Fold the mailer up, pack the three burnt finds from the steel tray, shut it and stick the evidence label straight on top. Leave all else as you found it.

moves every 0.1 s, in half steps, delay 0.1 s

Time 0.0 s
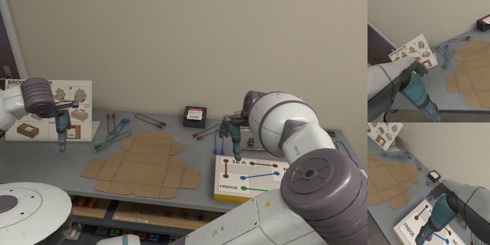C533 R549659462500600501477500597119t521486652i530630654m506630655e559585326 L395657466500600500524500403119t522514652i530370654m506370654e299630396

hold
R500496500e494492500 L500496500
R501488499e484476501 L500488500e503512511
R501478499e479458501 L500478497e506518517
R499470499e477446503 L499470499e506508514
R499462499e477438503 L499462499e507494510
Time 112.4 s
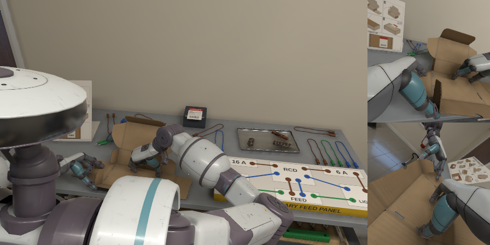C533 R466711482503598520402500519056t521503653i520603654m509555582e567673389 L418709472572569501501500400075t520507653i522378655m508446593e286652381

L521482538
L516488535t502499501
L509494525t503499501
hold
L494506500t504497501
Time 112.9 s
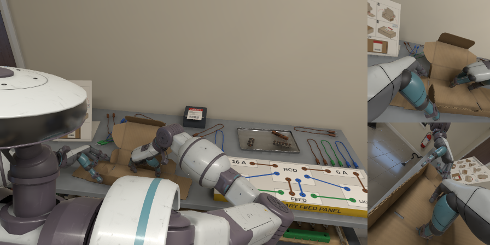C533 R466711482503598520402500519056t521503653i520603654m509555582e567673389 L422705478572569501501500400077t519509653i522378655m508446593e290653387

L483512486
L463518480t503497501
L442522484
L445520493t500499500e472464472
L472512500t499501499
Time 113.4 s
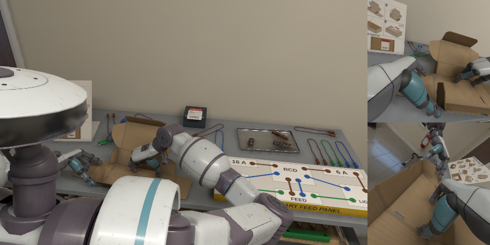C533 R466711482503598520402500519056t521503653i520603654m509555582e567673389 L412708474572569501501501400073t523505654i522378655m508446593e284648380

Lt498501499
hold
Lt499501500
L499502510500508503500t500496500i500503500
L496496518500520508500t500493500i500507500e501476521
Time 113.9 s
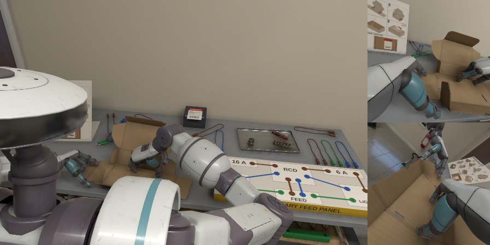C533 R466711482503598520402500519056t521503653i520603654m509555582e567673389 L411708473572570501500500400075t521507653i522378655m508446593e283647380

L493488524500530514500t500490500i500509500e504476527
L494486525501536516500t500490500i500510500e509478531
L494488525503538517500t500489500i500510500
L492488528503538517500t500490498i500510496
L492488528506542520500t501490491i501510490
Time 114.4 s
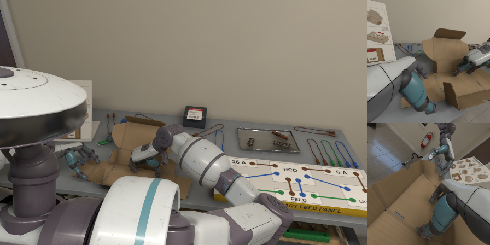C533 R466711482503598520402500519056t521503653i520603654m509555582e567673389 L408705479558579481468500405048t522489653i522396654m508446593e286640389

L492486531511548520500t502490485i502510485
L490486533514552520500t502492485i501504492
L489488534516552518500t501496492i501502495
L487492533516550518500t500498495i501502495
L484494533517550520500t500500498i501502496e533500547
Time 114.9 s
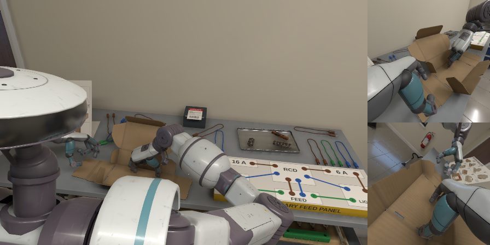C533 R466711482503598520402500519056t521503653i520603654m509555582e567673389 L405701485534590472433503426032t524478637i524405640m508446593e292641398

L486502525517550517500t500500499e531498542
L489506523520550511500
L492510517521550504500
L492512514521550501500
L492514514523552500500
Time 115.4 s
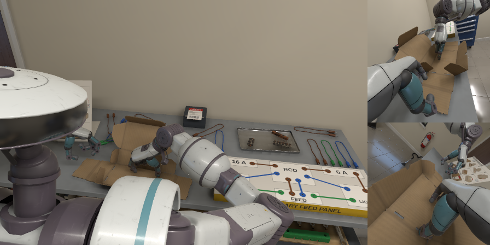C533 R466711482503598520402500519056t521503653i520603654m509555582e567673389 L400702490513597479406505465031t524477635i524407637m508446593e299643407

L492514514523552497500
L490518516523550497500e521510518
L487520516523548497500e521508518
L489532514517540497500e520512514
L490546513510526499500
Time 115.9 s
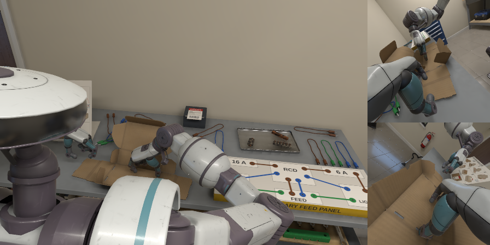C533 R466711482503598520402500519056t521503653i520603654m509555582e567673389 L397706494510599496402511515031t524477635i524407637m508446593e306647413

L492540511504512501500
L497518508
hold
hold
L501520510
